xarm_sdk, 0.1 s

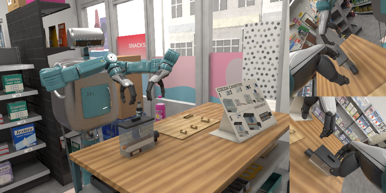R 500 -52 241, 1 -1 -100, 100 1 1, 41, tips 15 19 124, 22 75 125, 4 75 125. L 554 93 244, 0 0 -100, 7 100 0, 79, tips 15 0 124, 22 -94 126, 4 -94 126. Base. Camera 1353 -756 493, -71 68 -21, 70 71 -5
right.set_servo_cartesian([499.6, -52.5, 240.6, 179.2, 0.7, 90.5])
right.set_gripper_position(367)
right.move_thumb(14.8, 18.7, 123.8)
right.move_index(21.5, 75.1, 125.2)
right.move_middle(4.1, 75.1, 125.3)
left.set_servo_cartesian([554.3, 93.1, 244.3, -180.0, 0.1, 176.1])
left.set_gripper_position(704)
left.move_thumb(14.6, 0.3, 124.3)
left.move_index(21.5, -94.0, 125.8)
left.move_middle(4.0, -94.4, 125.7)
base.move(0.0, 0.0, 0.0)

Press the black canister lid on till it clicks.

right.set_servo_cartesian([489.0, -50.8, 248.6, 179.6, 0.8, 90.5])
right.set_gripper_position(369)
right.move_thumb(14.9, 18.4, 123.8)
right.move_index(21.5, 75.2, 125.2)
right.move_middle(4.2, 75.5, 125.2)
left.set_servo_cartesian([554.7, 93.1, 243.7, -180.0, 0.1, 176.2])
left.set_gripper_position(705)
left.move_thumb(14.6, 1.1, 124.3)
left.move_index(21.5, -94.2, 125.8)
left.move_middle(4.1, -94.2, 125.7)
base.move(0.0, 0.1, 0.0)
